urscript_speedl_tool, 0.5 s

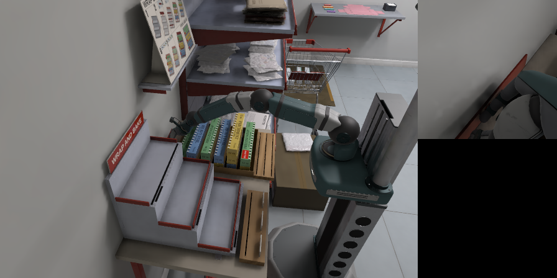R -227 959 1160, -57 72 -41, -17 38 91, 5, tips 15 31 124, 16 60 125, 7 43 74. Base. Camera 1845, 0 62 78, 100 1 0

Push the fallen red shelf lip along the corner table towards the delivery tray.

speedl(in_tool([-0.007, 0.010, -0.020, -0.01, 0.00, 0.00]), a=5)
rq_move(235)
set_thumb([0.000, 0.000, 0.000])
set_index([0.000, 0.002, 0.000])
set_middle([0.000, 0.000, 0.000])
set_base([0.000, 0.000, 0.000])
